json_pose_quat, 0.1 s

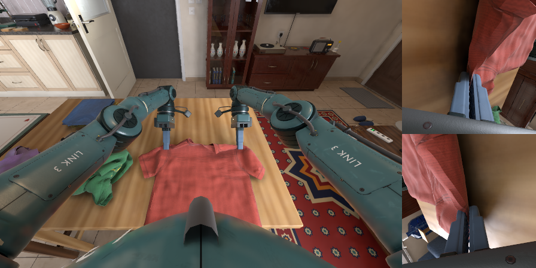R 492 -154 830, -70 0 -72, 72 0 -70, 4. L 489 136 831, -71 0 -71, -71 0 71, 3. Base. Head 0 45. Camera 111 0 1280, 71 0 -71, 0 -100 0
{"right": {"position": [0.492, -0.154, 0.830], "rotation": [0.265, -0.654, -0.656, 0.268], "gripper": 0.004}, "left": {"position": [0.489, 0.136, 0.831], "rotation": [0.271, 0.654, -0.654, -0.269], "gripper": 0.003}, "base": [0.000, 0.000, 0.000], "head": [0.000, 0.787]}

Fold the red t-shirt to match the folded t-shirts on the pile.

{"right": {"position": [0.499, -0.154, 0.830], "rotation": [0.251, -0.660, -0.662, 0.253], "gripper": 0.006}, "left": {"position": [0.498, 0.136, 0.830], "rotation": [0.255, 0.660, -0.660, -0.253], "gripper": 0.000}}
